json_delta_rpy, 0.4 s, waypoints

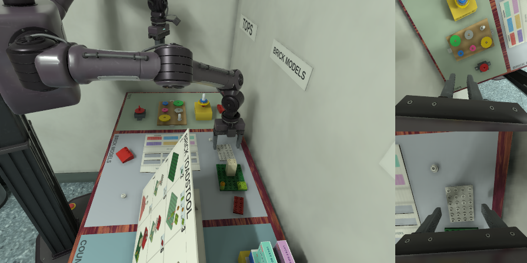R 611 -268 41, 0 0 -100, 93 -36 0, 86. L 515 201 290, 0 0 -100, -78 -63 0, 25. Base. Camera 146 -841 642, 40 70 -59, 88 -47 4

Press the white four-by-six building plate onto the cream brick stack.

{"right": {"position": {"x": -1.2, "y": -0.7, "z": -14.8}, "grip": 0.72}, "left": {"position": {"x": -0.1, "y": 0.1, "z": 0.0}, "rotation": {"roll": 0.1, "pitch": 0.0, "yaw": 0.0}}, "base": {"forward": 0.0, "left": 0.1, "turn_left": 0.0}}
